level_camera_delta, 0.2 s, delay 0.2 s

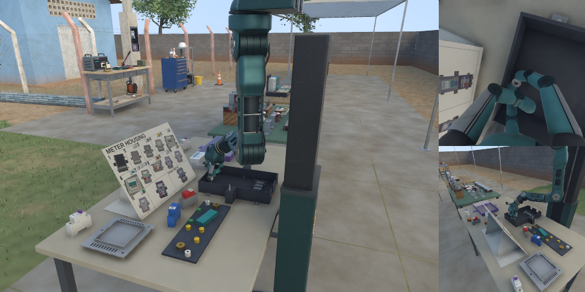R -48 607 1275, -24 96 17, 79 29 -55, 25, tips 0 29 106, 14 8 153, -14 8 153. Base. Camera 646, 0 34 94, 100 0 0

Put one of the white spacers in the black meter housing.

R500511500500500500485t500500500i491494496m510494495 B500500500
